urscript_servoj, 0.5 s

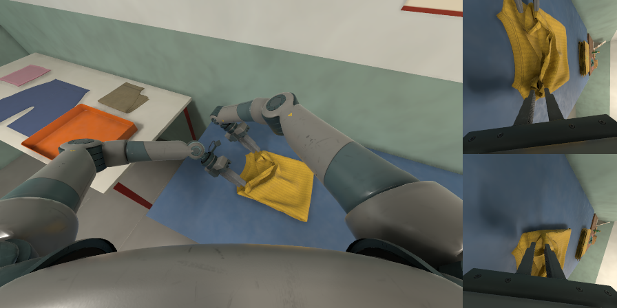R joints 77 -8 -127 45 -85 105 -102, 597 -125 52, -30 -71 -64, -25 -59 77, 24. L joints 57 34 -95 106 102 -39 28, 408 -42 53, -30 -73 -62, -23 -57 79, 25. Torso joints 803. Base. Head 0 56. Camera 128 2 716, 56 0 -83, 0 -100 0
servoj([1.3396, -0.1441, -2.2225, 0.7933, -1.4779, 1.8276, -1.7765]) # right
rq_move(207) # right
servoj([0.9996, 0.5967, -1.6626, 1.8445, 1.7851, -0.6822, 0.4913]) # left
rq_move(206) # left
set_torso([0.803])
set_base([0.000, 0.000, 0.0000])
set_head([0.0008, 0.9775])

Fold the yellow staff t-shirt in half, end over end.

servoj([1.4523, -0.0149, -2.1090, 1.0674, -1.4674, 1.6463, -1.6555]) # right
servoj([1.1879, 0.5865, -1.7642, 1.9694, 1.5195, -0.7884, 0.8678]) # left
set_base([0.000, 0.000, -0.0003])
set_head([0.0027, 0.9776])
